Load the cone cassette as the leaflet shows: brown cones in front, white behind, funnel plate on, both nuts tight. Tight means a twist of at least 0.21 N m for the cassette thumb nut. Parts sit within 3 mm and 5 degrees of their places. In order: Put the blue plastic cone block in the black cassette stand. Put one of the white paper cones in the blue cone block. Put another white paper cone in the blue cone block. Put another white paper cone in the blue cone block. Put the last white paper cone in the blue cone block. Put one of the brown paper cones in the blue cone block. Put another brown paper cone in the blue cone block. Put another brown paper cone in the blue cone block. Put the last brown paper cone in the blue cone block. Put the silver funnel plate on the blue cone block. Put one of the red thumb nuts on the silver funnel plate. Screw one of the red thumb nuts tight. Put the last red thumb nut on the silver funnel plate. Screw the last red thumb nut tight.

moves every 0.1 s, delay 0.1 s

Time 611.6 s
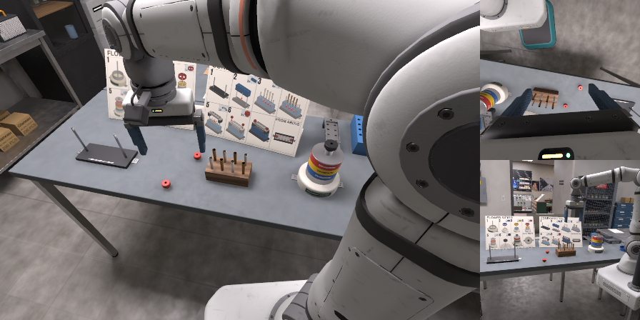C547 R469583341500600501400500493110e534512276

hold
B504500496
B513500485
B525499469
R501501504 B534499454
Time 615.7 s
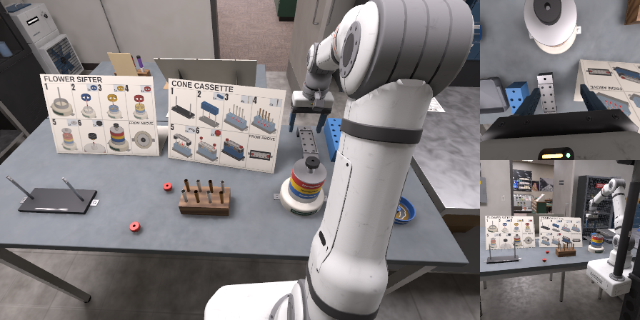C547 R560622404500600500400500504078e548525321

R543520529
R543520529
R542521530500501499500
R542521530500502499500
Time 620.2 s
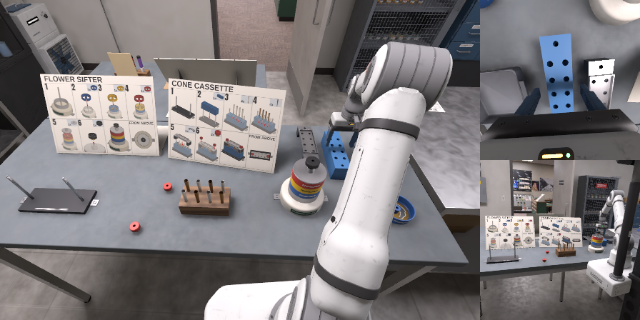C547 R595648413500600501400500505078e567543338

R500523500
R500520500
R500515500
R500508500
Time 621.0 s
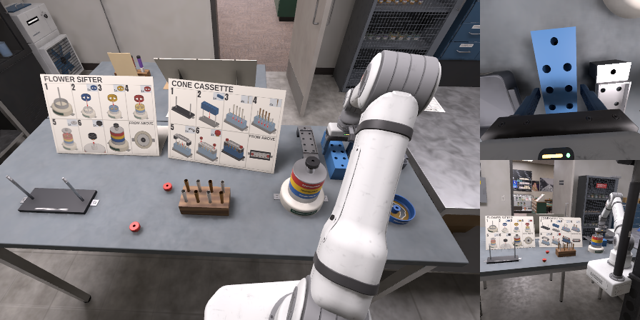C547 R595658413500600500400500505075e568547341

R500500500
hold
hold
hold
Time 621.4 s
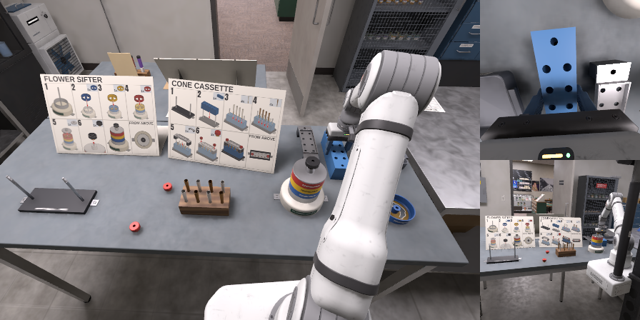C547 R595658413500600500400500505056e568547341

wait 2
R500493500
R500483500
R499467499
R498452498500499500500
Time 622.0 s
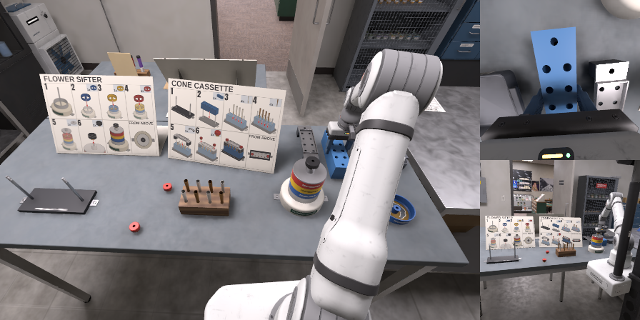C547 R595652412500600500400500505056e567544339

R496443497501498500500
R493442496501497500500
R489443493500496500500
R485445490500495500500
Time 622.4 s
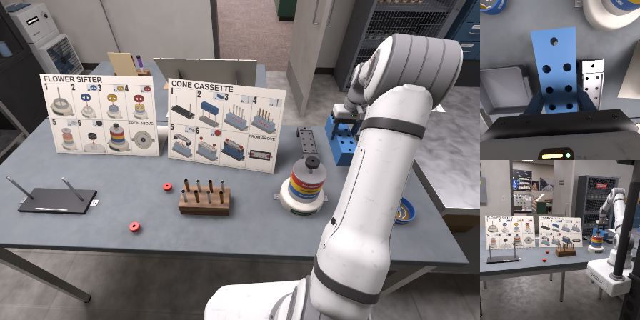C547 R593632411500600501400500502056e562534330

R479448486500494500500
R474452483500492500500
R468457480500490500500
R464463477500489500500
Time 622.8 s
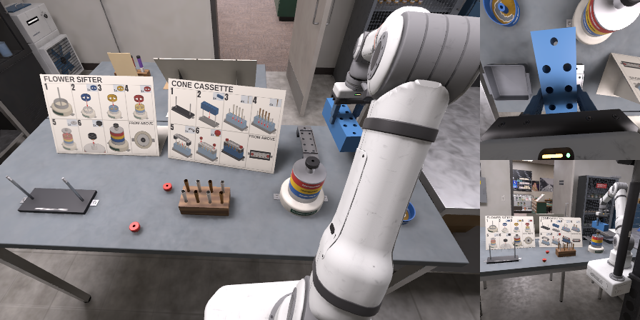C547 R584611405500600501400501492056e555525318

R459470473500487500500
R456476471500486500500
R455483470500485500500
R454489470499485500500
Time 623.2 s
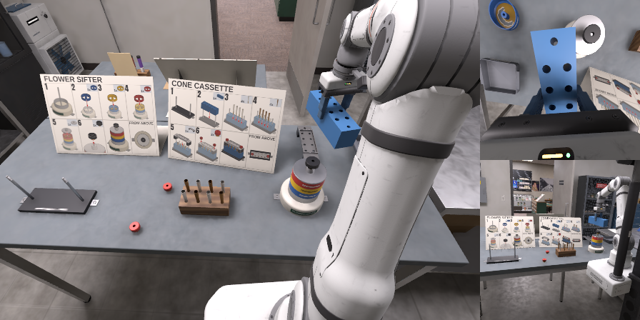C547 R566600394501600501404501473056e546517304

R453495470499485500500
R452498470500485501500
R452501469500485501500
R452503469500485500500
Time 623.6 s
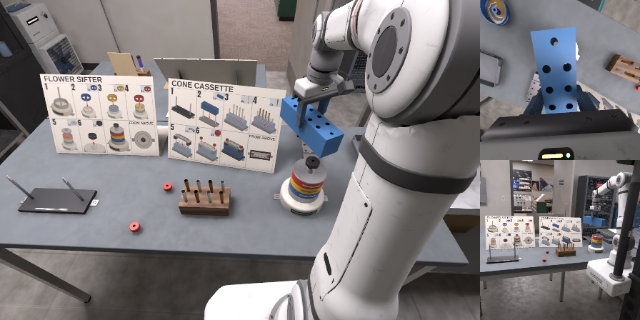C547 R547599381500600501412501453056e541513290

R452505470500485500500
R453506470500485500500
R455505471500485501500
R459504473499486501500
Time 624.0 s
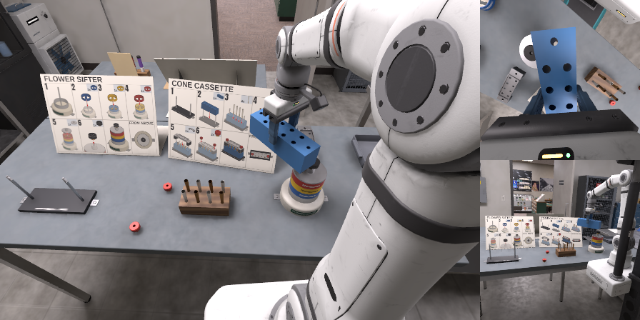C547 R527602368501600501424502435056e538512280

R469503480499490500500
R480501488500494500500
R491500495
hold
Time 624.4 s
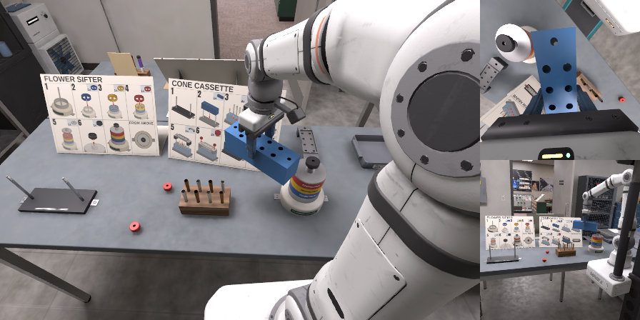C547 R515603361501600501433501425056e538512277

hold
hold
B499500504
B498500512
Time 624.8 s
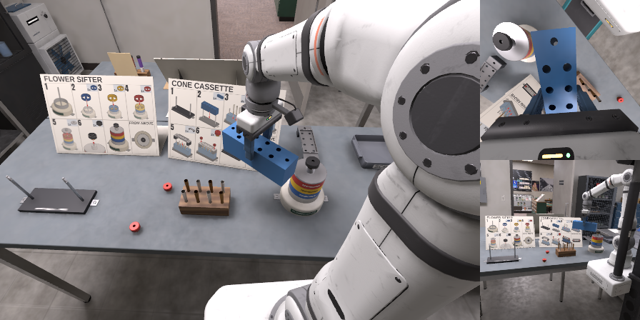C547 R515603361500600501433501425056e538512277

R500498499 B496500524
B494500536
R499498499500499500500 B492500547
B491501558
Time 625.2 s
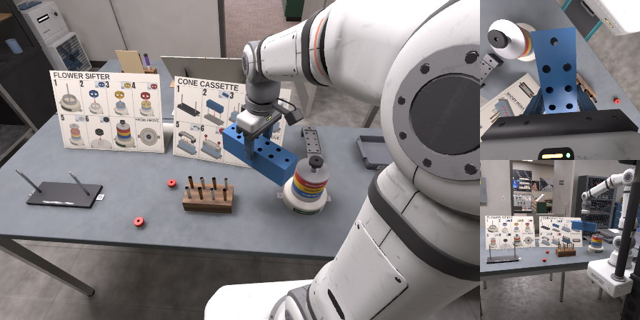C547 R515603361500600501433501425056e538512277

R499498499 B490501570
B490501582
B489501592
R499498500 B487501600
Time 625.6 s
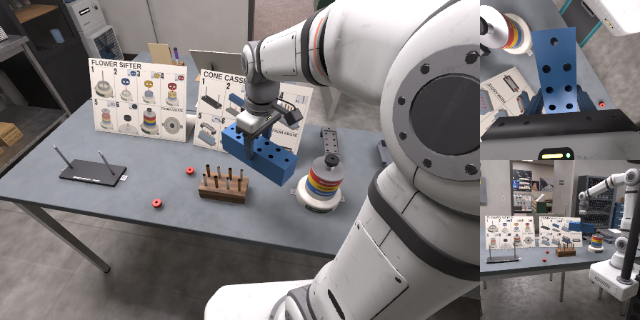C547 R515603361500600501434501425056e537512277

B485501609
B486503615
B486504621
B484502626
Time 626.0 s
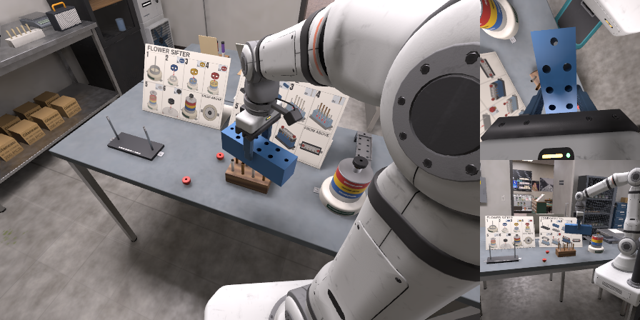C547 R515603361500600501434501425056e537512276

R501498498 B483502628
B486507624
B486507625
B483502622
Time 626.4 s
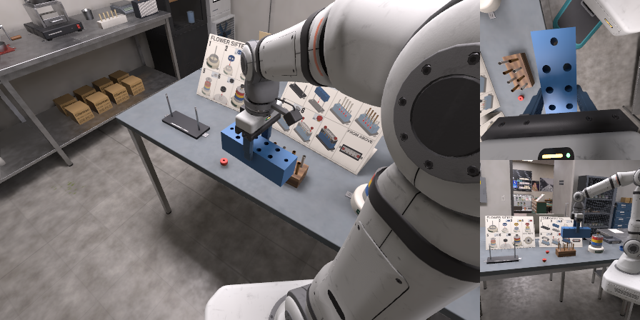C547 R515603361500600501434501425056e539512275

B485504621
B488509611
B486505605
B487503599
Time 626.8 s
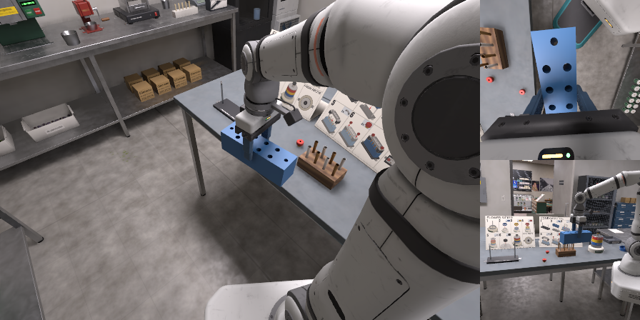C547 R515604360501600500434501425056e540511275

R507494495 B490508589
B491508578
B491505565
R507496496 B494506558
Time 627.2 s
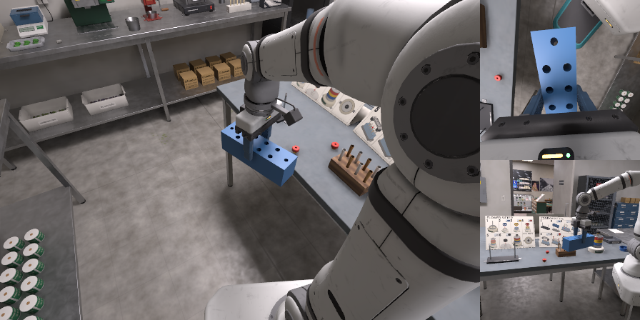C547 R515604360501600500434501425056e539511276

B496509544
B495507532
R503498500 B496507522
B501508520
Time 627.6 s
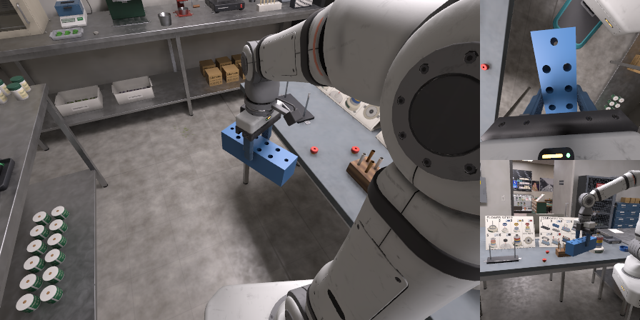C547 R515604361501600500434501425056e538512277

B509508526
R498499502 B518508536
B527508544
B535509554
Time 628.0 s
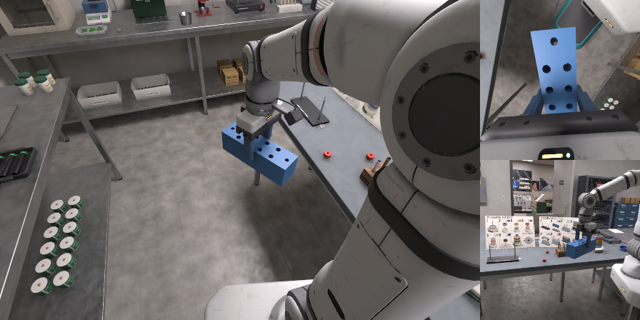C547 R515603361500600501434501425056e537512279

B541508563
R498499501 B543507571
B547509579
B550512580
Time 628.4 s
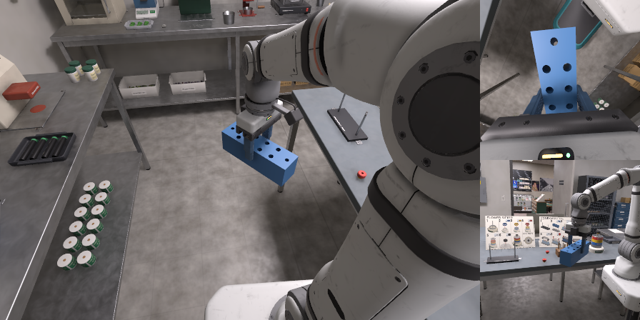C547 R514603361500600501434501425056e535512281

B546509577
B540508574
B535512557
B528515543
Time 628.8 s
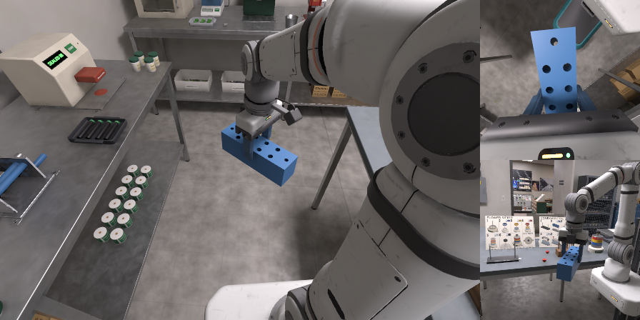C547 R514603361500600501434501425056e536512280

B519514535
B512517517
R502497499
B503519491
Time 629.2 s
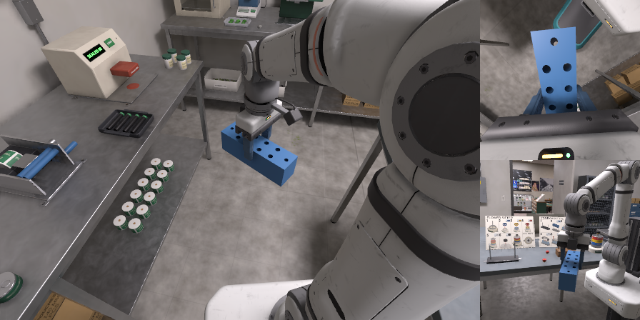C547 R515603361500600501434501425056e538512277

B503519487
B505519480
R500499500500501500500 B507519473
B509519463
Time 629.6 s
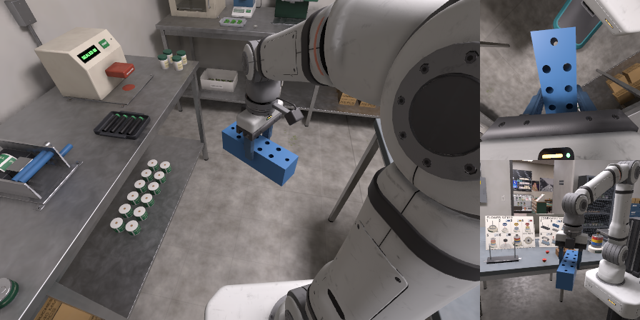C547 R515603361500600501434501425056e538512277

B510518451
B511518440
B512518431
B514517420
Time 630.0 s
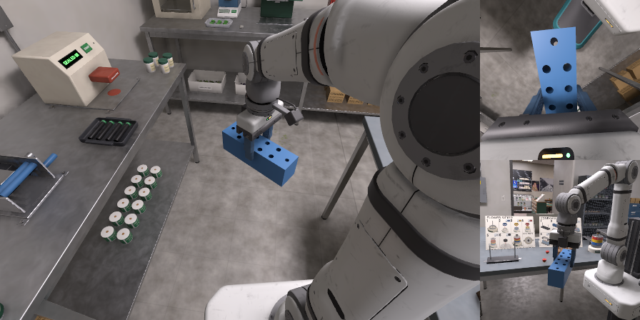C547 R515603361500600501433501425056e538512278

R502498501 B514517409
B514516399
B515515392
B516513385
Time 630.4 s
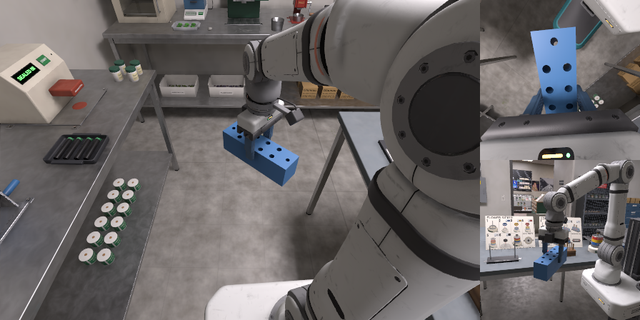C547 R516603361500600501433501426056e539512278

B516513379
R500498499 B516512372
B516509367
B516508362
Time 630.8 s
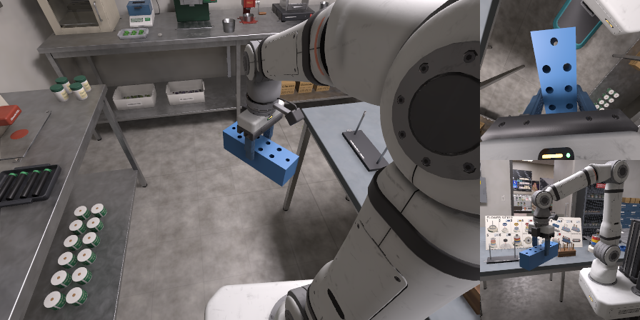C547 R516603361501600501433501425056e538512277

B514509358
B515505362
B518500368
B516502366
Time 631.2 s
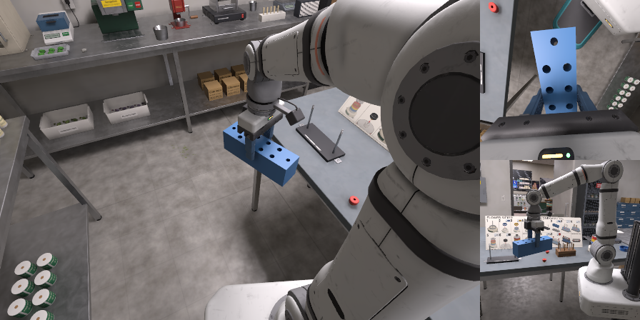C547 R516603361501600501433501426056e539512279

B514503366
B518496379
B517494381
B514498382
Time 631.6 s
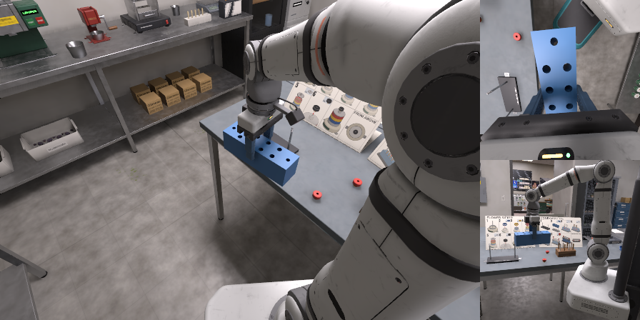C547 R516604361500600501433501425056e537512277

B515494386
B519487403
B515490407
B513491407
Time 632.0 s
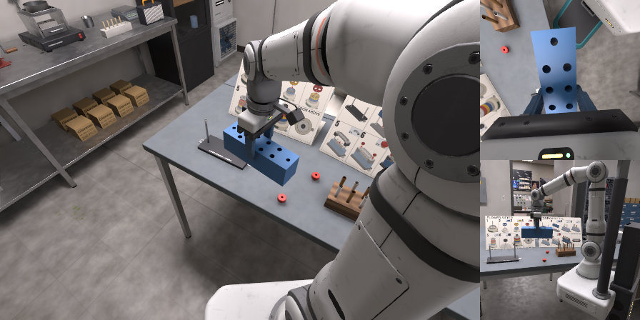C547 R515604360500600500433500425056e535512275

B515484424
B514483433
B509486436
B509483439
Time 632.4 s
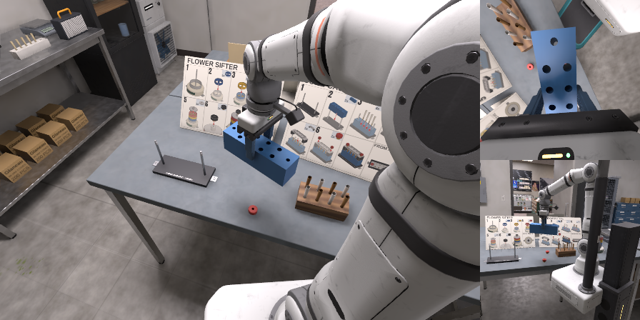C547 R516604361500600500433500426056e538512277

B509478451
B506479451
R497497497 B505479452
B505476462
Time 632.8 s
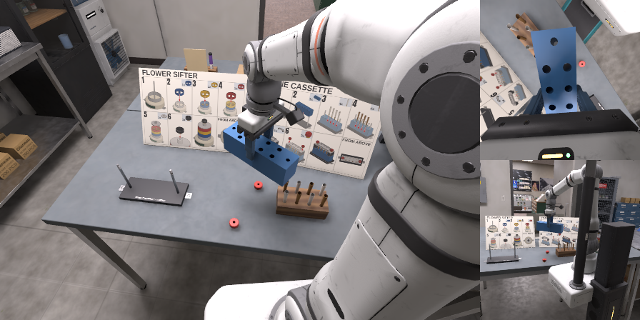C547 R516603361500600501433501425056e538512278

B503475467
B501476467
B501474472
B500474480
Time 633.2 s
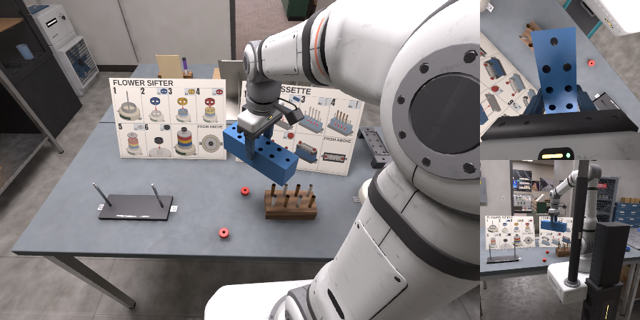C547 R516603361500600501433501425056e538512277

B498474484
hold
R499498498
R500498499
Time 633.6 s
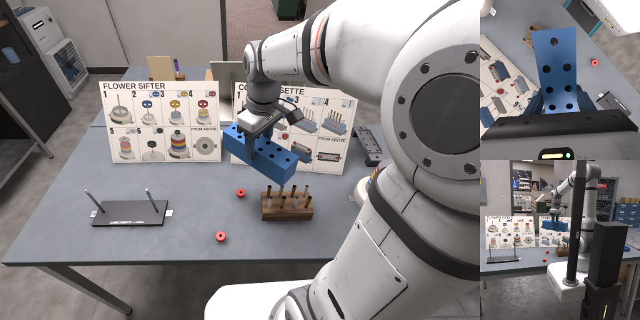C547 R516603361500600501433501425056e538512277

hold
hold
hold
hold
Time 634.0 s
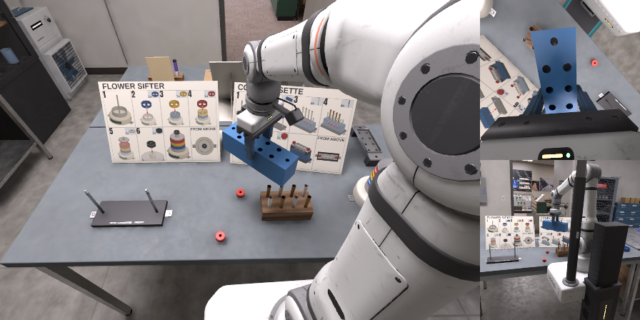C547 R515603361500600501433501425056e538512277

hold
R500491499 B500500500
R499483500
R495474501500499500500
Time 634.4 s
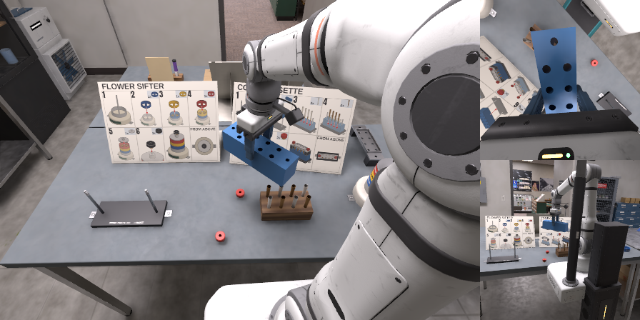C547 R515601361500600501433501425056e538512276

R488470502500497500500
R475478505500495500500
R463493508500492500500
R454505510500490500500
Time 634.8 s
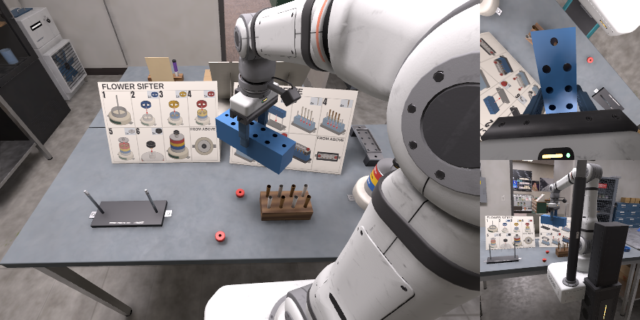C547 R506593363501600501439501421056e537512279

R449510511500489501500
R448512510500489501500
R448513511500489500500
R448512511500489500500
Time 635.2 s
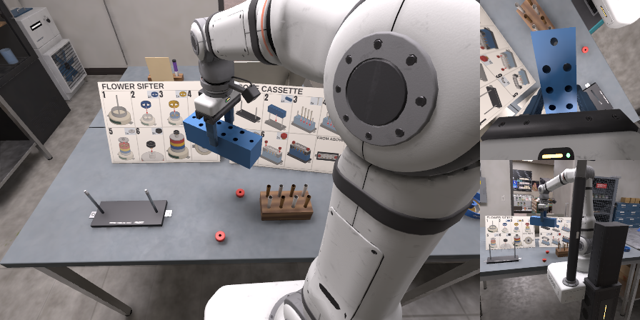C547 R487597367500600500451501413056e528514290

R448512511500489501500
R448512510500489501500
R448513510500489501500
R448513511501489500500
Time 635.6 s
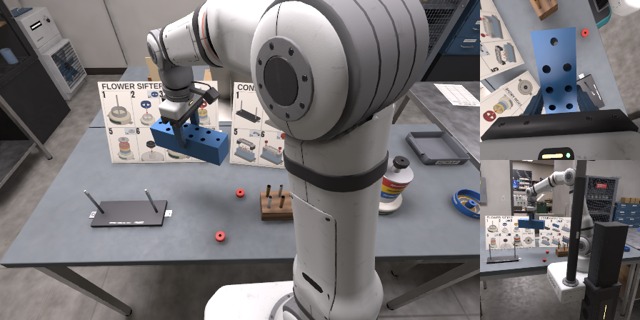C547 R465603371500600500465500406056e516519301

R448512511501489500500
R448512511500488501500
R448512511500488501500
R449513511500489501500
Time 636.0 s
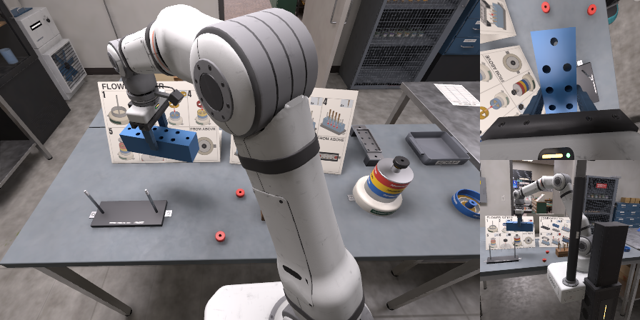C547 R443609376500600500482500402056e502528311

R449512511500489500500
R451511511500490500500
R455510509501491501500
R468508507501493501500
